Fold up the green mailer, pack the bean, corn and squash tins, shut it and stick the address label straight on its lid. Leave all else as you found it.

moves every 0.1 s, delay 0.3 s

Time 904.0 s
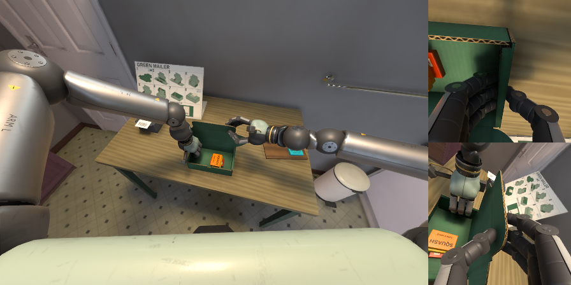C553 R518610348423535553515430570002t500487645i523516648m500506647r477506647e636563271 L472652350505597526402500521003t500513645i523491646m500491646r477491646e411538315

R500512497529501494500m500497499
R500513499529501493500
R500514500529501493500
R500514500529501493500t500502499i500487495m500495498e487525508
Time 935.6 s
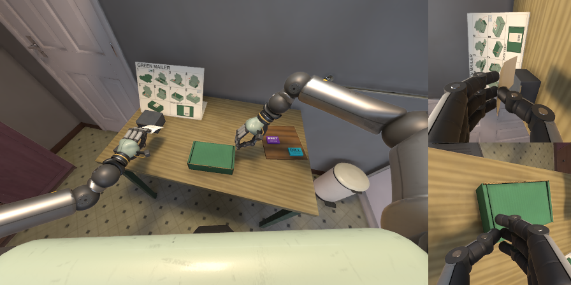C553 R530631345449585483415453522000t500493644i523503646m500507647r477504646e615563302 L425622355520517597497599484000t500505642i523491647m500492645r477491647e357575245

L574500479502499500500e563573511
L570500481502499500500e570566501
L567500482502499500500e575560487
L559500483503498500500e572548475
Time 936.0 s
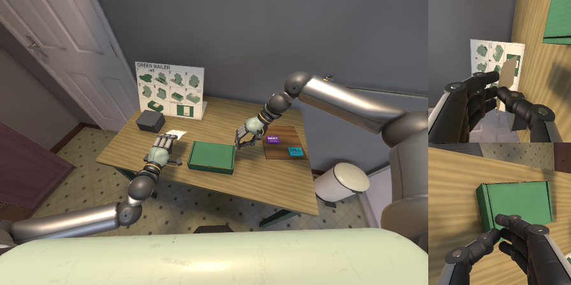C553 R529631345449585483415453522000t500493644i523503646m500507647r477504646e615562302 L460622345519513597498599487000t500505642i523491647m500492645r477491647e380611253

Rm500496498 L552500484e566535471
L541501487502499500500e551521475
L531505489e537512484
Rm500497499 L522515491501500499500
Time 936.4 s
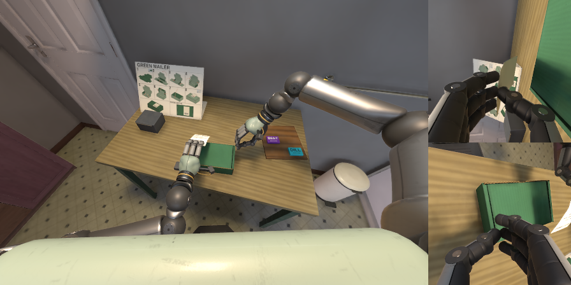C553 R529631345449585483415453522000t500493644i523503646m500507647r477504646e614563302 L486623337516511598498599490000t500505642i523491647m500492645r477491647e410632243

L516524492
L509524493497500500500
L502519495493500501500
L499514496490500502500
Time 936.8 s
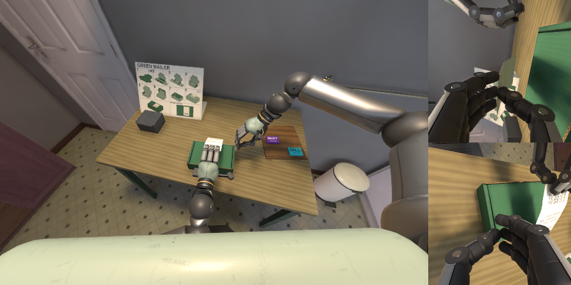C553 R529632345449584483415453522000t500493644i523503646m500507647r477504646e614563302 L498626334515509598498600491000t500505642i523491647m500492645r477491647e420636238

L499510496488500502500
L499508497486500502500e512502493
L499505498486500502500e517503488
L499502498491500501500e514502490
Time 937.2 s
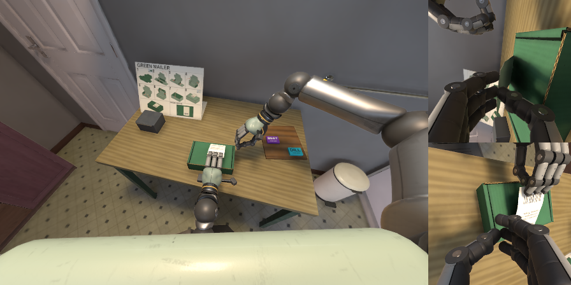C553 R529632345449584483415453522000t500493644i523503646m500507647r477504646e614563302 L501636332514520597497598480000t500505642i523491647m500492645r477491647e424637235

L499500498497500500500
hold
hold
L499499499500500500500
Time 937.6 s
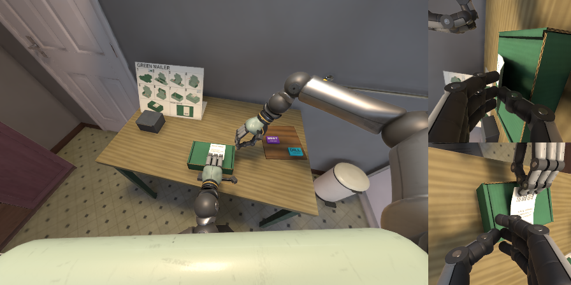C553 R529632345449584483415453522000t500493644i523503646m500507647r477504646e614563302 L501639331514535593495594465000t500505642i523491647m500492645r477491647e429637232

hold
hold
R498499498
hold
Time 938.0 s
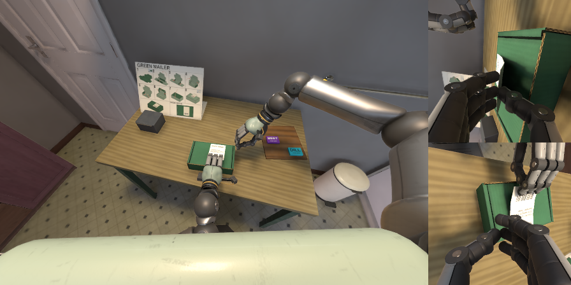C553 R529632345449584483415453522000t500493644i523503646m500507647r477504646e614563302 L501639331514536592495593465000t500505642i523491647m500492645r477491647e429637231

hold
hold
R486501500
R472503501
R462505502
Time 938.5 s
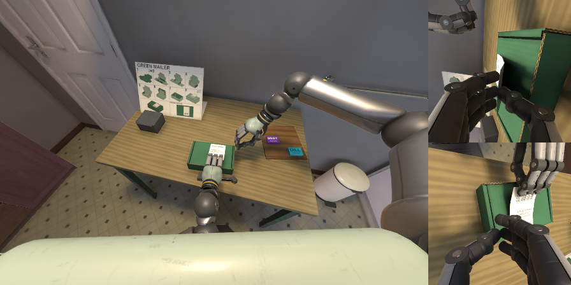C553 R529632345449584483415453522000t500493644i523503646m500507647r477504646e614563302 L501639331514536592495593465000t500505642i523491647m500492645r477491647e429637231

R458508502
R462510501e474506516
R470512500500500500500e478506512
R481514499e485508507 L500499499
